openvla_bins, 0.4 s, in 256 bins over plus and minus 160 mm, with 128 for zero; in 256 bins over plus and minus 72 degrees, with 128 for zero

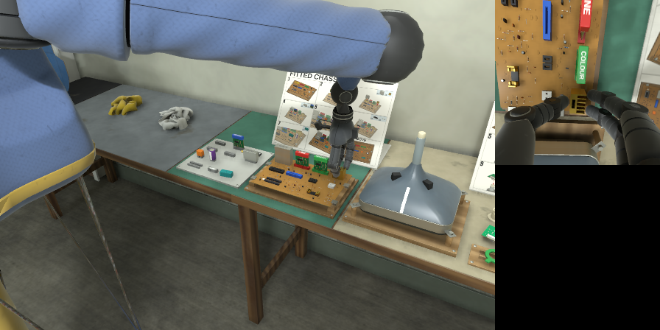R 298 7 1257, 8 82 57, 52 -52 68, 30, tips 0 -26 176, 15 26 178, -15 26 178. Base. Camera 1520, -6 -85 -53

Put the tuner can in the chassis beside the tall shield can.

125 105 115 128 128 128 53 128 127 128 128 129 129 128 129 128 128 128 128
